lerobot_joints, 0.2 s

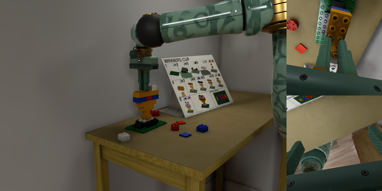R joints 120 46 -92 69 -134 140 151, 543 -361 1188, 0 0 -100, 0 -100 0, 110. L joints 87 42 -80 79 118 -112 -2, 563 283 966, 1 1 -100, 96 26 1, 12. Torso joints 331. Base. Camera -269 876 1134, 80 -57 -19, -58 -81 -2
{"right_j1.pos": 119.6, "right_j2.pos": 46.3, "right_j3.pos": -91.9, "right_j4.pos": 69.4, "right_j5.pos": -133.9, "right_j6.pos": 139.7, "right_j7.pos": 150.7, "right_grip.pos": 100, "left_j1.pos": 86.7, "left_j2.pos": 41.9, "left_j3.pos": -79.6, "left_j4.pos": 79.3, "left_j5.pos": 117.6, "left_j6.pos": -112.2, "left_j7.pos": -1.5, "left_grip.pos": 11, "t1.pos": 330.8, "forward.pos": 0.0, "left.pos": 0.0, "turn_left.pos": 0.0}

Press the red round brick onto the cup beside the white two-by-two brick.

{"right_j1.pos": 119.6, "right_j2.pos": 46.2, "right_j3.pos": -91.9, "right_j4.pos": 69.3, "right_j5.pos": -134.0, "right_j6.pos": 139.7, "right_j7.pos": 150.7, "right_grip.pos": 100, "left_j1.pos": 86.2, "left_j2.pos": 42.1, "left_j3.pos": -79.5, "left_j4.pos": 79.1, "left_j5.pos": 117.2, "left_j6.pos": -111.9, "left_j7.pos": -2.1, "left_grip.pos": 11, "t1.pos": 330.6, "forward.pos": -0.1, "left.pos": 0.0, "turn_left.pos": 0.0}
